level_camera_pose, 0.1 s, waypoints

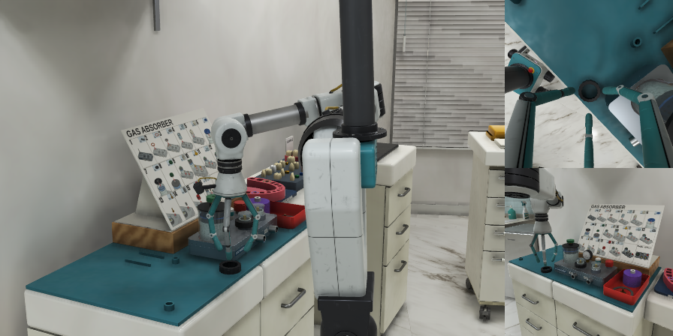R -56 601 1568, 1 100 0, 13 0 99, 63, tips 0 -38 199, 33 19 199, -33 19 199. Base. Camera 665, 0 24 97, 100 1 0
R486650642501600500513500599063t500500500i500500500m500500500 B500500500

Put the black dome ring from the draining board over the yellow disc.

R485651642500600499509501600064
